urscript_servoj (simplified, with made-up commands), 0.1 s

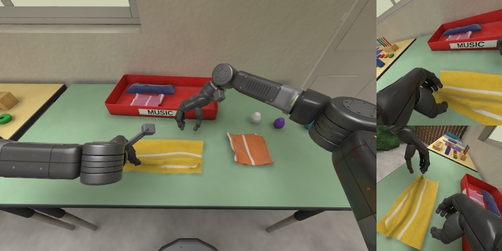R joints 93 22 -89 69 120 -65 -38, 531 -1 82, -24 5 -97, 15 99 2, 34, tips 15 22 124, 21 71 126, 4 71 125, -12 71 121, -28 74 109. L joints 89 50 -92 141 43 -104 131, 405 177 76, 16 -18 -97, -77 -63 -1, 34, tips 15 -22 124, 21 -71 125, 4 -71 125, -12 -72 122, -27 -74 109. Torso joints 208. Base. Head 0 40. Camera 140 0 514, 68 0 -74, 0 -100 0
right: servoj([1.6168, 0.3822, -1.5508, 1.2105, 2.0988, -1.1287, -0.6566])
right: rq_move(165)
right: set_thumb([0.015, 0.022, 0.124])
right: set_index([0.021, 0.071, 0.126])
right: set_middle([0.004, 0.071, 0.125])
right: set_ring([-0.012, 0.071, 0.121])
right: set_little([-0.028, 0.074, 0.109])
left: servoj([1.5552, 0.8648, -1.6091, 2.4621, 0.7444, -1.8144, 2.2890])
left: rq_move(165)
left: set_thumb([0.015, -0.022, 0.124])
left: set_index([0.021, -0.071, 0.125])
left: set_middle([0.004, -0.071, 0.125])
left: set_ring([-0.012, -0.072, 0.122])
left: set_little([-0.027, -0.074, 0.109])
set_torso([0.208])
set_base([0.000, 0.000, 0.0000])
set_head([0.0008, 0.6978])

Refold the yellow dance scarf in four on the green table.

right: servoj([1.6005, 0.2376, -1.5243, 1.0154, 2.1386, -1.2523, -0.8427])
right: rq_move(166)
right: set_index([0.021, 0.071, 0.125])
right: set_ring([-0.012, 0.072, 0.122])
left: servoj([1.5735, 0.7094, -1.6379, 2.4042, 0.8085, -1.9540, 2.4933])
left: rq_move(168)
left: set_thumb([0.015, -0.023, 0.124])
left: set_ring([-0.012, -0.071, 0.122])
